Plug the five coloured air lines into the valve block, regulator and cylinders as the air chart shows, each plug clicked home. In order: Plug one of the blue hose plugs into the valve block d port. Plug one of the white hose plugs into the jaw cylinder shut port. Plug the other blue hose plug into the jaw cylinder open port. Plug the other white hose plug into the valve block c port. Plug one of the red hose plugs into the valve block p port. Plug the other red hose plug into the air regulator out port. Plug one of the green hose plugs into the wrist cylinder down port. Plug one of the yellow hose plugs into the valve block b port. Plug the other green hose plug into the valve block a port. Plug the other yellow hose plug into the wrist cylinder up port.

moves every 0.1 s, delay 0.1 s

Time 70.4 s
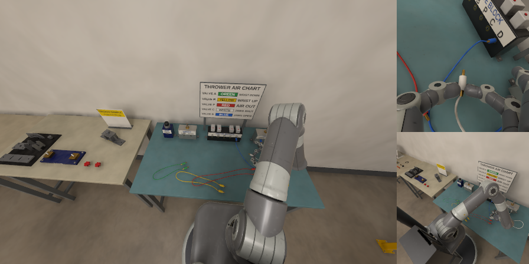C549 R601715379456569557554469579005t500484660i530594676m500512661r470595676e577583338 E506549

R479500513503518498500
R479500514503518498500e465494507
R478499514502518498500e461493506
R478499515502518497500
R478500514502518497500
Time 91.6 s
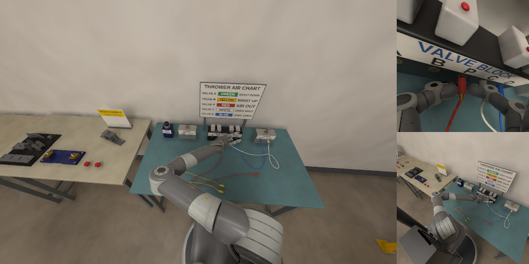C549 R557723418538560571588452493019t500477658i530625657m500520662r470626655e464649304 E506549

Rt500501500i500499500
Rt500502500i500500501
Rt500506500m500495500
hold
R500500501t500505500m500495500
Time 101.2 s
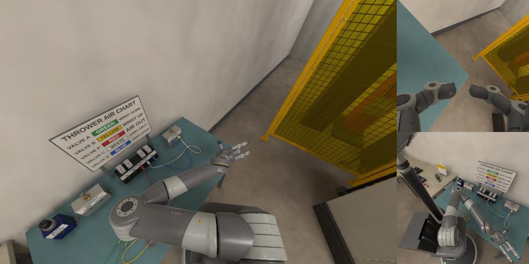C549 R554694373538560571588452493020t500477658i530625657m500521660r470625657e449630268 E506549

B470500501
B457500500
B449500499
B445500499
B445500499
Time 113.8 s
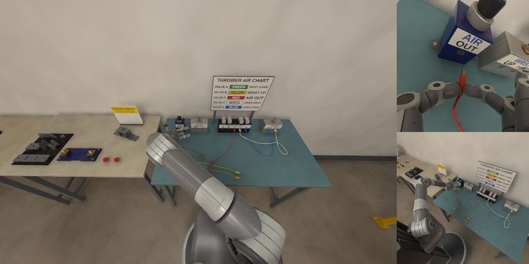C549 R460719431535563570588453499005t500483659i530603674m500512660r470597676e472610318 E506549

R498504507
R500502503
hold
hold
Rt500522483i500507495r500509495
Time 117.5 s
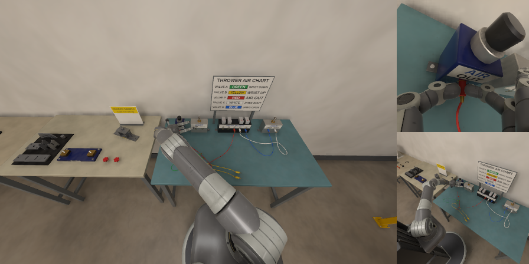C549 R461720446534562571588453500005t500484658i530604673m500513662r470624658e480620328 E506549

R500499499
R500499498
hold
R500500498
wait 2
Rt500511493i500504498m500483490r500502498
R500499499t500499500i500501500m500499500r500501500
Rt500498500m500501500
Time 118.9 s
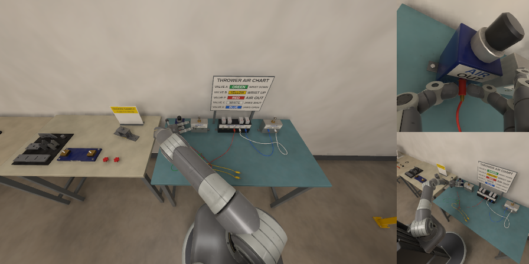C549 R461720445534562571588453499017t500479658i530604673m500519662r470624657e479620327 E506549

Rt500499499i500511491
Ri500510492m500500499
R500498498i500508493
R498496495
R496491490
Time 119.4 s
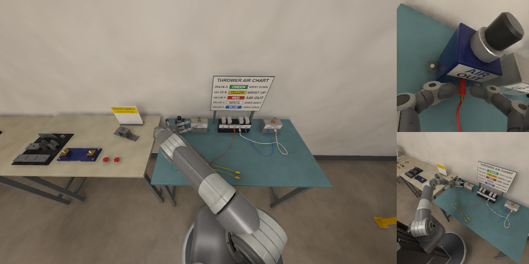C549 R461719445534562570588453499021t500477657i530622659m500521660r470625657e479619327 E506549

R496488485500501500500e490483488
R498485479500505501500
R500483472500508502500
R504481466500512503500
R508481461500515504500e497470488
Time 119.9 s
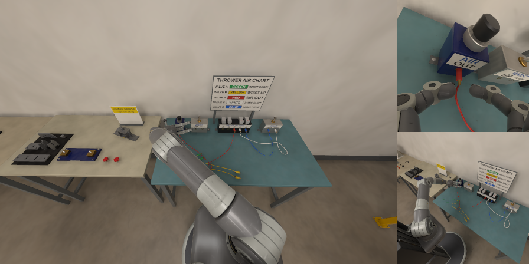C549 R460712433538563568589455491021t500477657i530624657m500521660r470625657e474605319 E506549

R510484461501517504500e502473492
R512487464501519504500e506479498
R512492468501519504500e509486504
R512496472501519504500e510491507
R513498475502519504500e511495509
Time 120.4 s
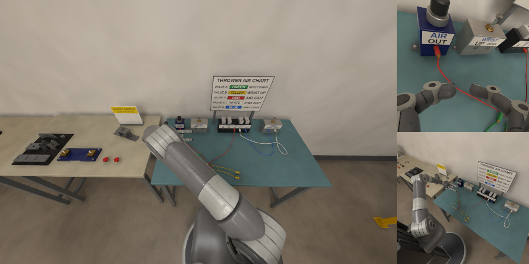C549 R466705413552565555585464462021t500477657i530624657m500521660r470625657e477594317 E506549

R513500475502519504500e511496509
R513500476502518504500e509497508
R512500476502518504500e510497509
R512503474502519503500e512499511
R513505474503519503500e513500512
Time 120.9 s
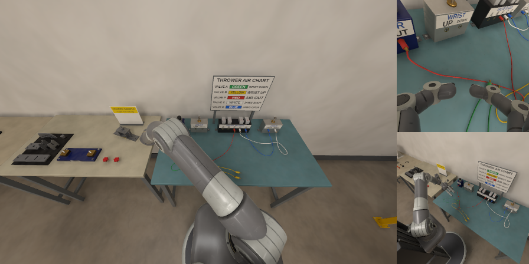C549 R473704399562568538570474433021t500477657i530624657m500521660r470625657e482591322 E506549

R513508473503519503500e513501512
R513510472503518503500e513502512
R512511474503516502500e511503511
R510511477503514502500e508504509
R506508484502510502500e505503506
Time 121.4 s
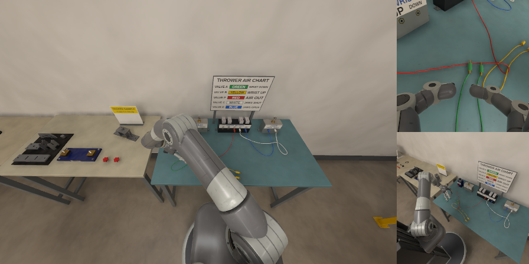C549 R480710383568570522546483413021t500477657i530624657m500521660r470625657e488591327 E506549

R504505490500506501500
R503502495500503500500
R501501498
hold
hold
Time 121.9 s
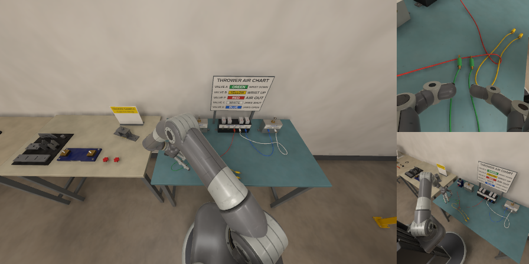C549 R481712379569570518539485409021t500477657i530624657m500521660r470625657e489591328 E506549

R505503502
R509506503499499500500
R515510505499498500500
R520513507500497500500
R524516508500497500500
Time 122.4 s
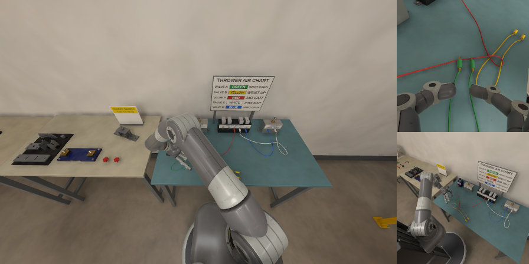C549 R486715381569570518540484410021t500477657i530624657m500521660r470625657e491592330 E506549

R524516508500496501500
R525516508500496501500
R523516507500497500500
R519516506500497500500
R513515505
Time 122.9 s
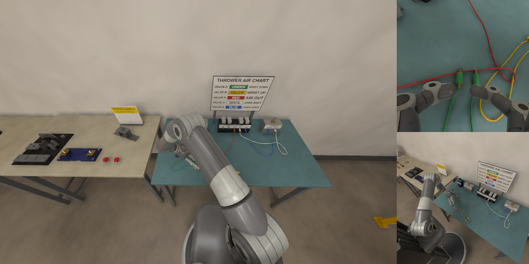C549 R499724386567570522546484413021t500477657i530624657m500521660r470625657e496595334 E506549

R508513502
R504512501
R502509501
R501505500
R500502500
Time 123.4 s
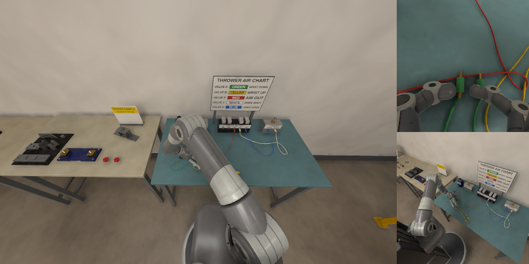C549 R502731387567570523547484413021t500477657i530624657m500521660r470625657e496599335 E506549

hold
hold
hold
R499499500t500505501m500495500
R498499500
Rm500495500
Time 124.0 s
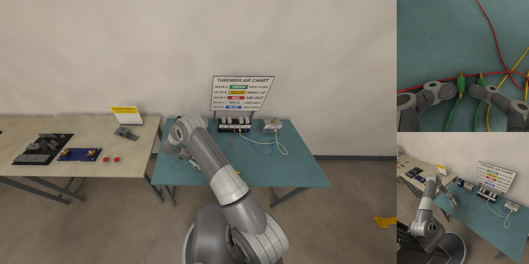C549 R502731387567571523547484413015t500480658i530624657m500518660r470625657e496599335 E506549

R499500500t500504500m500495500
Rt500504500m500495500
Rm500495500
Rt500504500m500495500
Rt500503498i500500501m500494497r500499501
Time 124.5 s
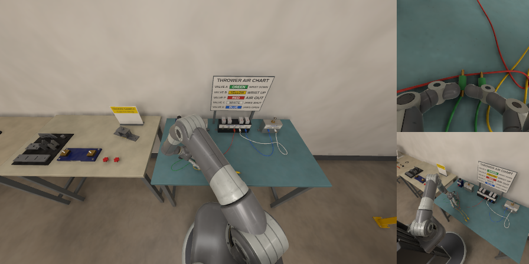C549 R502731387567571523547484413006t500484659i530624657m500513661r470625657e495599335 E506549

Rt500510493i500495504m500483489r500494505
Rt500516488i500493506m500473480r500493506
Rt500519486i500492506m500470477r500492506
R498500498t500520486i500492506m500469477r500492506
R495499497i500492506r500492506
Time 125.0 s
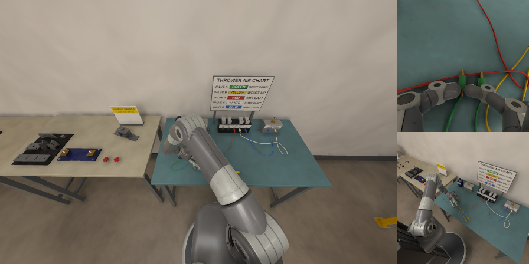C549 R501731387567571523547484413005t500484659i530616664m500513661r470617663e495599335 E506549

R490499495t500521486i500492505m500468477r500492505
R486499492t500521485i500492505r500492505
R485496491i500492505r500492505
R486493492501500500500t500522485i500492505m500468476r500492505
R490488496500499500500i500492505r500492505
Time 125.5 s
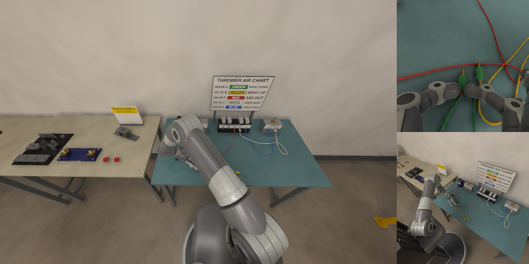C549 R494729383567571523548484414005t500484660i530604672m500512661r470606670e492598333 E506549

R495483502500497499500i500491504r500492505
R501480510499493499500i500494503r500492504
R506480516497490498500
R509482521496487497500
R510485526496485497500t500522484i500499501r500497501
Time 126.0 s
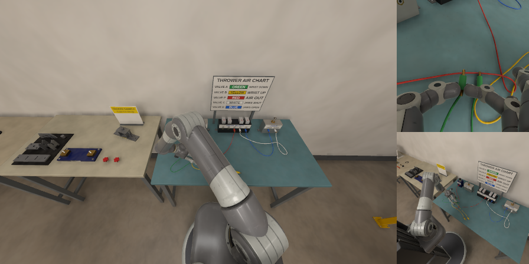C549 R495719390565570531560479423005t500484660i530596676m500512661r470596676e496590332 E506549

R511489527497484497500
R511493528497483496500
R510496527497483496500
R511499527497483496500e515499508
R511500527498483496500e516500508
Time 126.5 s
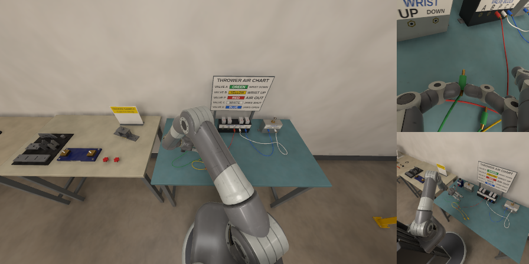C549 R501715405558568546579468447005t500484660i530595677m500512661r470594676e503588335 E506549

R511500528498483496500
R511500527498483495500
R511501525498483495500
R512503522498483496500
R512504520499483496500
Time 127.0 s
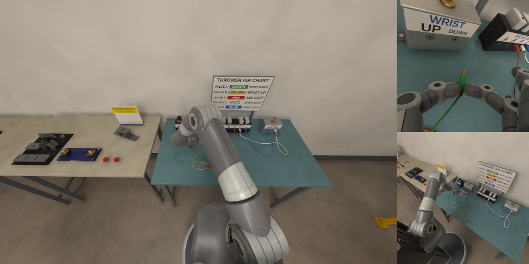C549 R506716420547565560588459477005t500484660i530595677m500512661r470594676e511588339 E506549

R510505519500484496500
R508506518500487497500
R507507516499491498500
R505508515500493499500
R502506511
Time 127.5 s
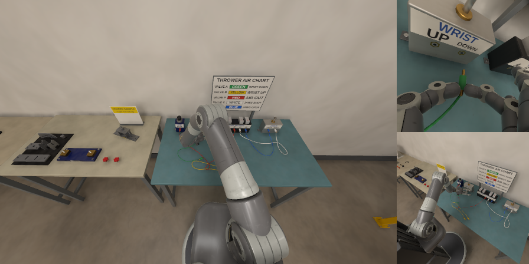C549 R510719430536563568588453497005t500484660i530595677m500512661r470594676e516591342 E506549

R501504507500499500500
R500502503
hold
hold
Ri500508495r500508496
Ri500518490r500518490
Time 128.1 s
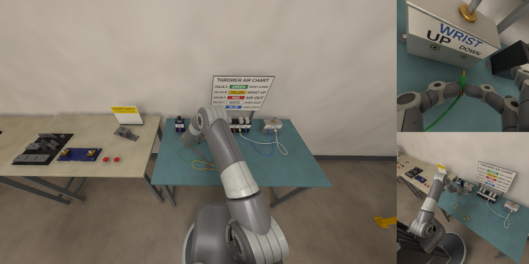C549 R510720432536563569588453497005t500484660i530595677m500512661r470594676e516592343 E506549

Ri500518489r500518490
Ri500517488r500517489
Ri500515488r500515489
Ri500513490r500513490
Rr500509493
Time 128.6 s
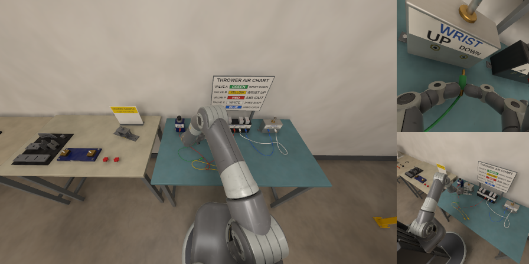C549 R510720432536563569588453497005t500484660i530621660m500512661r470620661e516592343 E506549

hold
hold
R501499503500498500500
R502499507499497500500
R502499511498496500500
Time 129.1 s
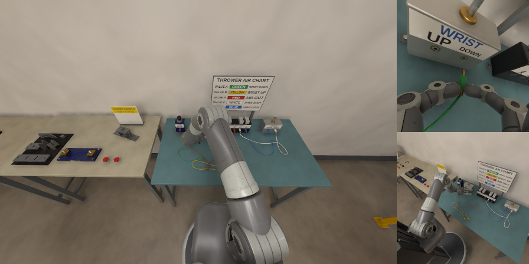C549 R511720434534564569588453500005t500484660i530626656m500512661r470625657e517592343 E506549

R501499514498495500500
R502499513
R501499512
R500499510
R501499508501501500500
